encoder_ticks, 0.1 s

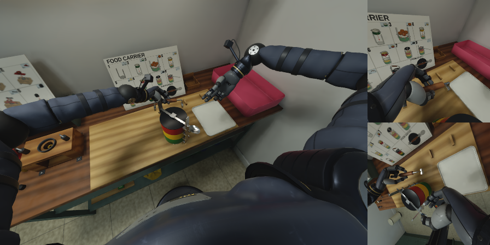R joints 108 73 -118 101 137 -67 68, 443 -240 255, -38 90 -22, 41 -5 -91, 29, tips 15 25 125, 24 69 125, 7 68 125, -10 40 66, -22 39 59. L joints 84 22 -104 86 69 -24 82, 580 -92 147, -21 -64 -74, -97 21 9, 13, tips 15 -33 124, 23 -61 125, 5 -61 125, -10 -42 56, -22 -42 51. Torso joints 779. Head -19 56. Camera 118 -23 619, 53 -18 -83, -33 -95 0
3277,2878,710,3200,3612,1285,2820,29,15,25,125,24,69,125,7,68,125,-10,40,66,-22,39,59,3005,2294,860,3028,2830,1769,2982,13,15,-33,124,23,-61,125,5,-61,125,-10,-42,56,-22,-42,51,779,1832,2684

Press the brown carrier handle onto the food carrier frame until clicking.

3277,2878,710,3200,3612,1286,2820,29,15,24,124,23,68,125,7,68,125,-10,40,66,-21,39,59,3052,2298,870,3042,3065,1754,2738,0,16,-49,118,22,-53,122,6,-53,121,-11,-42,56,-21,-41,52,779,1832,2684
